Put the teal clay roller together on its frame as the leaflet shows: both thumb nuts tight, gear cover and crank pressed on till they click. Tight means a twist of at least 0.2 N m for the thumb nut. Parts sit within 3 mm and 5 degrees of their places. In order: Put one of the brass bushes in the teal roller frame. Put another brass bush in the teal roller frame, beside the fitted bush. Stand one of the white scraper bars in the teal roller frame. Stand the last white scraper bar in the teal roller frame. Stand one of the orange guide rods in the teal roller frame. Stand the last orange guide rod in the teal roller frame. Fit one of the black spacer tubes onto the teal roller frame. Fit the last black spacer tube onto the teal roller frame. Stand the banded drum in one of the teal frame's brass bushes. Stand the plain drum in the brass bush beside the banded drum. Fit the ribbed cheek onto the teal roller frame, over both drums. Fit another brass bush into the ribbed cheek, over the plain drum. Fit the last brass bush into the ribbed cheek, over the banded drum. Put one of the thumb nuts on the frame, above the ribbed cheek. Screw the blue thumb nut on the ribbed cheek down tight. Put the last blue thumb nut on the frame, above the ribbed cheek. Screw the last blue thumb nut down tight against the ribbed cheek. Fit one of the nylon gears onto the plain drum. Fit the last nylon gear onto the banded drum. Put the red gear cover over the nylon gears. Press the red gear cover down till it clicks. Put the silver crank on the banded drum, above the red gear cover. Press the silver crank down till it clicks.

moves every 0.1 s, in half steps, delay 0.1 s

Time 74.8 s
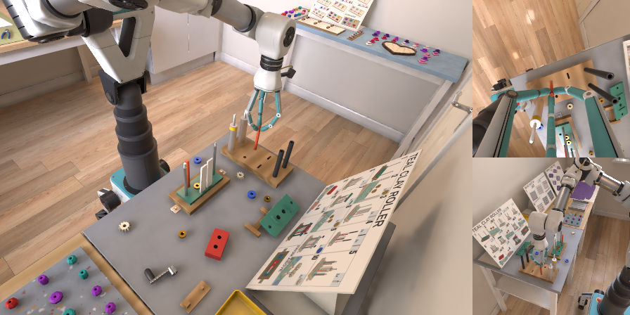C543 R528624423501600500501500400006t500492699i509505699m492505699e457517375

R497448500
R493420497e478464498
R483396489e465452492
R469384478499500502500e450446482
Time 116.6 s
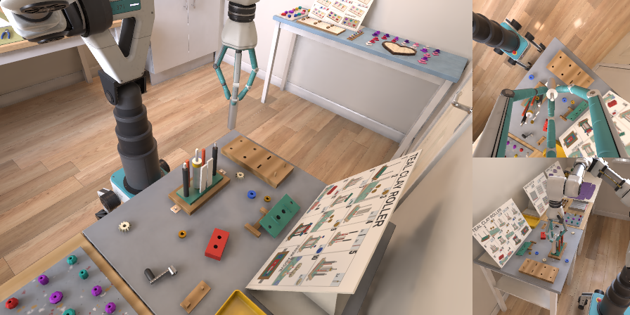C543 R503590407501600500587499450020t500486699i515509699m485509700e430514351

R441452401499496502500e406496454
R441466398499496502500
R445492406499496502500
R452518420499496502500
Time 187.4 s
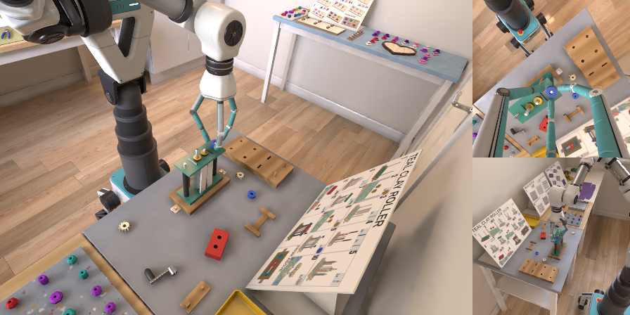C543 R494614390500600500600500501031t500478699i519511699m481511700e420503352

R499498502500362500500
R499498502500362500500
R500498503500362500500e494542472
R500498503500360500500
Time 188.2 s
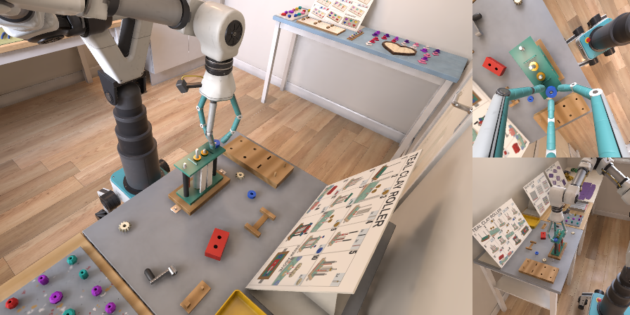C543 R494614390500600500501500600031t500478699i519511699m481511700e418516344

R500502503500360500500e501534486
R500504503498360499500
R500504503498360499500e500532487
R499502504500362500500
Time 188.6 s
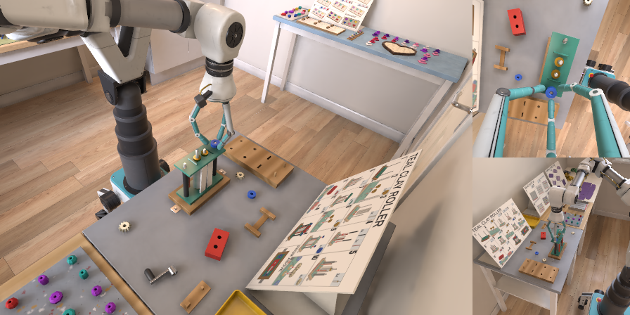C543 R495614390500600500427500568031t500478699i519511699m481511700e419522342

R499504504500362500500e499528489
R500504503500362500500
R499504502500364500500e499524492
R500502503500398500500
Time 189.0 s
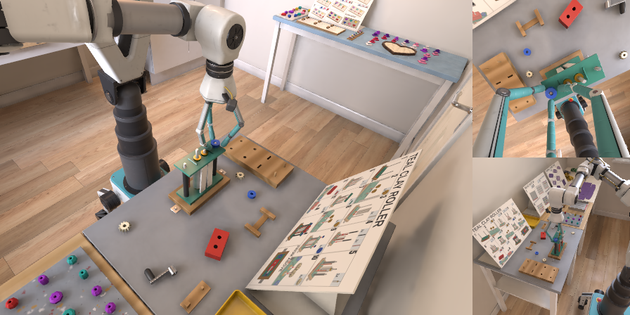C543 R494615390500600501400500493031t500478699i519511699m481511700e419526340

R500500503498442499500
R500498503
hold
hold
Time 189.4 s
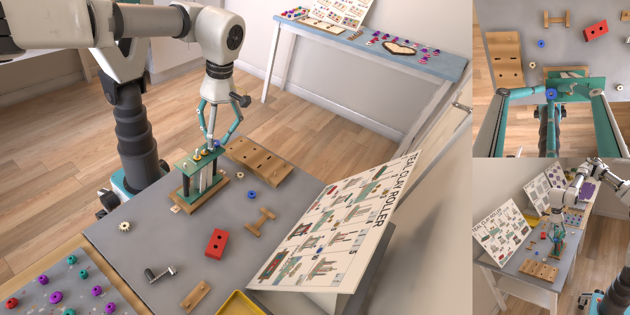C543 R495616390500600500405500468031t500478699i519511699m481511700e419527340

hold
Rt500503500i497498500m505498499
Rt500504500i496498500
Ri496498500m505498500
Rt500504500i496498500m499500500
Rt500499500i496498500m499500500
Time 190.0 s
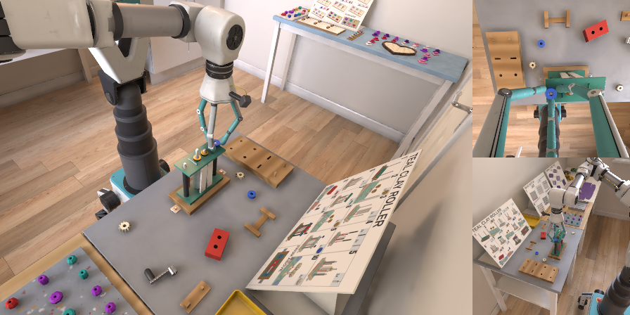C543 R495616390500600500405500468023t500482699i515509700m484509699e419527340

Rt500501500i499499500m502499500
Rt500506498i493495497m510494497
Rt500508498i491494497m511494497
R500498503500516500500t500509497i489494496m512493496
R500498503500556500500t500510497i487493495m513493495
R499498502500596500500t500511497i485492495m514492495e495484503
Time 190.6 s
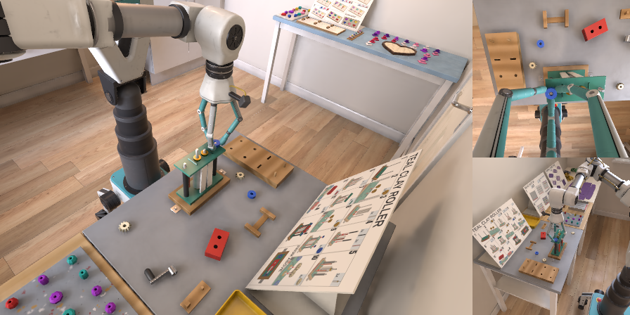C543 R494616390500600500402500479020t500483699i514508699m486508699e419527340

R499498502500620500500
R499498502500628500500t500510497
R500498503500630500500t500512496i484491494m516491494e499480507
R499498502500630500500i484491493
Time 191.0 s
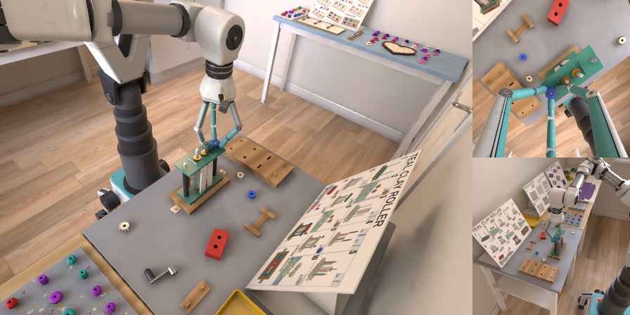C543 R495616390500600500418500558020t500483699i513508699m486508699e419524341

R499498502500630500500t500513496i483490493m517491493e500476510
R499498502500630500500i482490492m518490492
R499498502500630500500t500514495i481489492m520489492e498472512
R499498502500630500500i480488491m521489491
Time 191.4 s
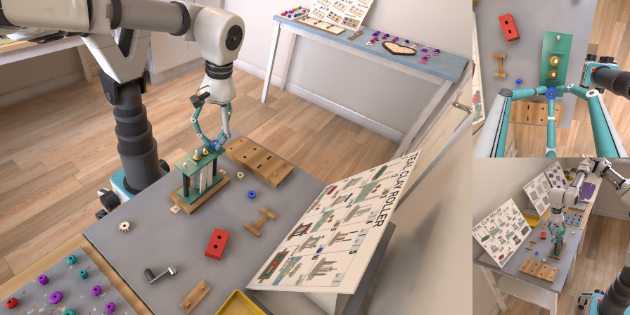C543 R495616390500600500473500596019t500484699i513508699m486508699e419519343

R497498503500630500500t500514495e500472513
R497498503500630500500
R497498503500630500500e501474514
R499498504500630500500
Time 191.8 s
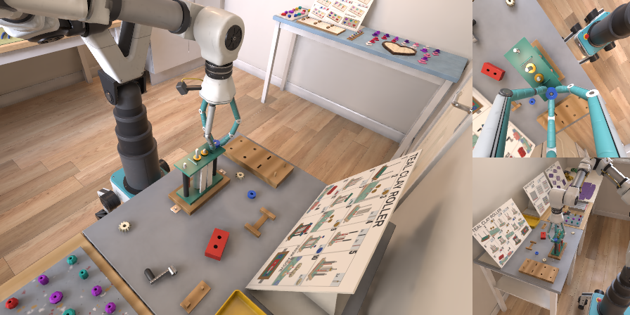C543 R495616390501600500556500583019t500484698i514508699m486508699e419514345

R499498504500630500500e503470518
R499498504500630500500
R499498502500630500500t500509497i485492494m515492494e502464523
R500498503500630500500t500508498i486493495m514492495
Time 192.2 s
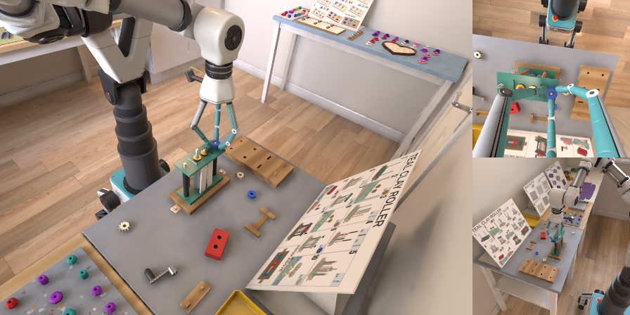C543 R495616390500600500596500529019t500484698i514508699m486509699e420509349

R500498503500632500500i485492494e503462525
R500498503500632500500t500509497i483491493m515491494
R499498504500630500500t500510497i483491494m515492494e504462529
R500498503500630500500t500512496i482491493m517491493
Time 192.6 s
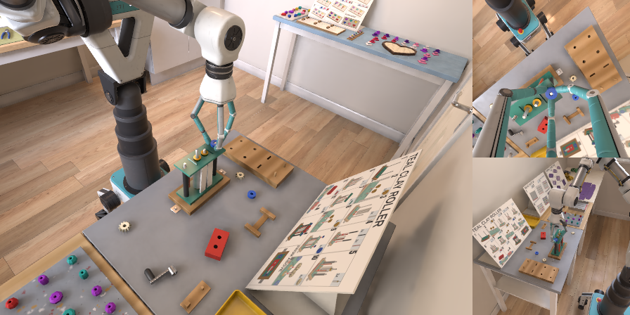C543 R494616390500600500589500453020t500483698i514508699m487508699e421502353

R500498503500630500500t500513496i479489492m519490492e506462533
R500498503500630500500i480490492m518490493
R500498503500630500500t500509498i485492495m514492495e507458542
R500498503500630500500
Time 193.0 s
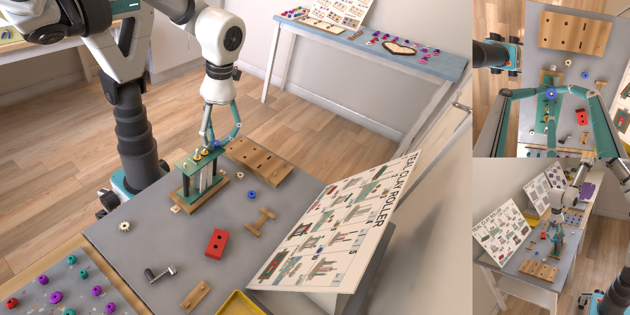C543 R494616390500600500521500402020t500483699i514508699m487508699e422495360

R500498503500630500500i484493494m514493495e512456551
R500498503500630500500
R500498503500630500500
R499498502499628502500t501509497e517458565
